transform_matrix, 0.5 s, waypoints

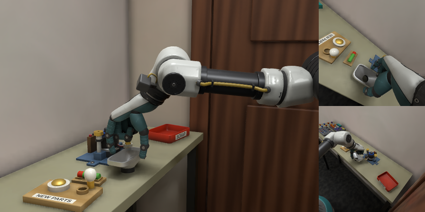R 478 -352 48, 0 0 -100, 91 -41 0, 41, tips 15 8 124, 15 85 125, 6 43 72, -10 40 62, -21 39 56. Base. Camera 412 359 284, -1 -98 -18, -100 1 0
matrix: 0.412 0.911 0.001 0.478 0.911 -0.412 -0.001 -0.352 0.000 0.001 -1.000 0.048; gripper: 0.041; thumb: 0.015 0.008 0.124; index: 0.015 0.085 0.125; middle: 0.006 0.043 0.072; ring: -0.010 0.040 0.062; little: -0.021 0.039 0.056
base: 0.000 0.000 0.000

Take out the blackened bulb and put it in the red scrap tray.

matrix: 0.026 1.000 0.000 0.480 1.000 -0.026 0.000 -0.380 0.000 0.000 -1.000 0.095; gripper: 0.040; thumb: 0.015 0.009 0.124; index: 0.015 0.084 0.125; middle: 0.006 0.044 0.074; ring: -0.010 0.040 0.066; little: -0.021 0.039 0.059
